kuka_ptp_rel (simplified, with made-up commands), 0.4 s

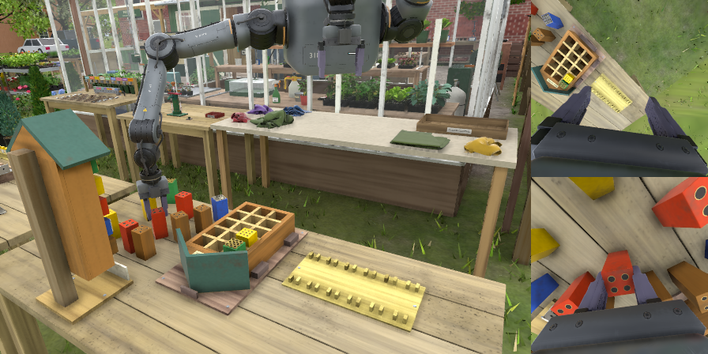R joints 38 84 -91 79 -38 3 65, 254 -637 86, 0 0 -100, -38 93 0, 43. L joints 143 4 -110 117 -50 40 -152, 318 -40 527, 0 0 -100, 0 100 0, 94. Torso joints 736. Base. Camera 1383 -300 657, -93 3 -38, 5 100 -5

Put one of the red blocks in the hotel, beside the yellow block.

R: PTP_REL {A1 1.32, A2 3.49, A3 1.56, A4 3.96, A5 -2.87, A6 -0.57, A7 0.04}
R: GRIP(33.7)
